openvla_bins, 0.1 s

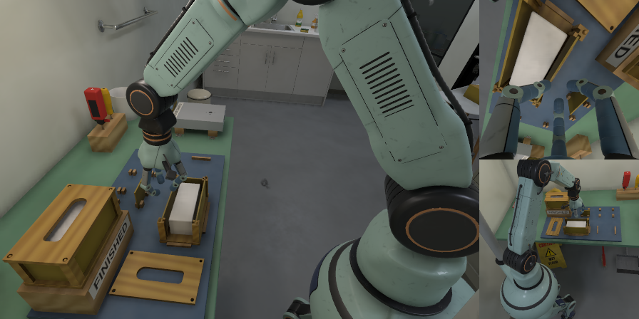R -197 67 639, -12 77 63, -99 -10 -6, 30, tips 0 -23 146, 20 11 146, -20 11 146. Base. Camera 572, 8 -80 -59

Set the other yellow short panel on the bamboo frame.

114 123 133 128 125 132 55 128 128 128 128 128 128 128 128 128 128 128 128
